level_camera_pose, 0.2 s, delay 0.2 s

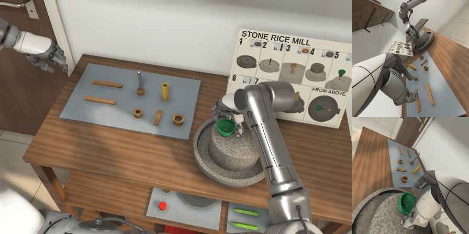R 172 783 597, 1 100 -2, -67 2 75, 46, tips 12 8 134, 16 93 135, 7 47 73, -11 45 65. L -361 716 763, 23 95 20, -97 22 9, 18, tips 15 -26 134, 17 -75 135, 7 -47 80, -11 -44 72. Camera 934, 2 78 63, 100 -2 0
R543696399501600498433502575046t500500500i500500500m500500500r500500500 L410679441523595520403522509018t500500500i500500500m500500500r500500500

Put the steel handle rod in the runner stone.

R542690400501600498433502575046t500501500i500501500m500500506r500499505 L410679441523595520403522509019i499500500
